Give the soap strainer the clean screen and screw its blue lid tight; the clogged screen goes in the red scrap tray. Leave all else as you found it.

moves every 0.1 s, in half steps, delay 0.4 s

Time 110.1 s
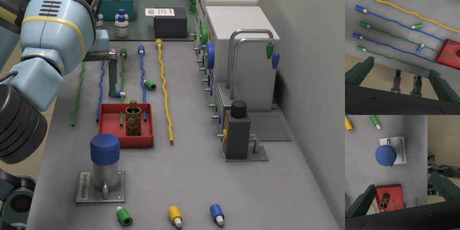C528 R458630512500600499402500482110e439608445 L465612632500600500517500402110e432581697

hold
hold
hold
hold
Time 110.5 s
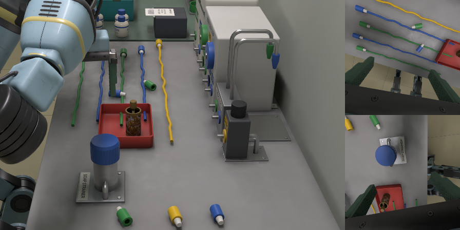C528 R458630512500600499402500482110e439608445 L465612632500600500517500402110e432581697

done
